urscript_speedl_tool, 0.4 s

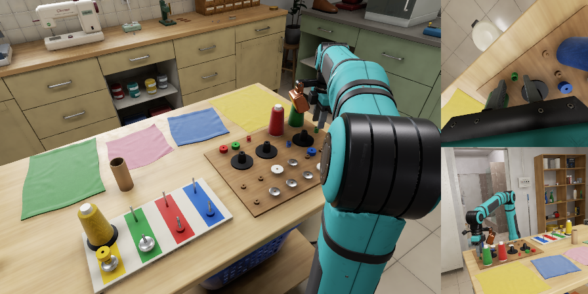R 310 525 771, 0 100 0, 7 0 -100, 37. Camera 579, -3 63 78, 100 6 0

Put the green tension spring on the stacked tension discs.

speedl(in_tool([-0.003, 0.002, 0.026, 0.00, 0.00, 0.00]), a=5)
rq_move(170)
